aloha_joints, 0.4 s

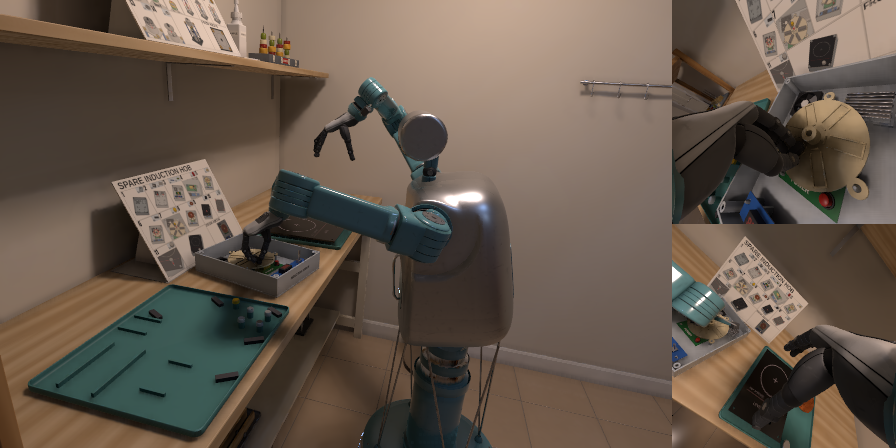R joints 154 36 -85 110 104 -98 75, 425 -121 330, 0 0 -100, 100 0 0, 96, tips 15 -12 123, 21 106 124, 4 106 125. L joints 122 20 -109 99 72 -96 121, 572 132 55, 1 2 -100, -71 -70 -2, 9, tips 16 -32 124, 24 -57 125, 7 -56 126. Torso joints 191. Base. Camera 82 1102 529, 24 -92 -32, -96 -27 6
[2.124, 0.356, -1.896, 1.736, 1.264, -1.671, 2.116, 0.10, 0.016, -0.032, 0.124, 0.024, -0.057, 0.125, 0.007, -0.056, 0.126, 2.681, 0.628, -1.484, 1.915, 1.819, -1.713, 1.313, 1.00, 0.015, -0.012, 0.123, 0.021, 0.106, 0.124, 0.004, 0.106, 0.125, 0.191, 0.000, 0.000, 0.000]

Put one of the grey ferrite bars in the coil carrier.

[2.116, 0.357, -1.900, 1.733, 1.256, -1.665, 2.115, 0.00, 0.015, -0.039, 0.122, 0.024, -0.054, 0.124, 0.006, -0.053, 0.123, 2.681, 0.627, -1.484, 1.914, 1.819, -1.713, 1.312, 1.00, 0.015, -0.012, 0.123, 0.021, 0.106, 0.124, 0.004, 0.106, 0.125, 0.191, 0.000, 0.000, 0.000]
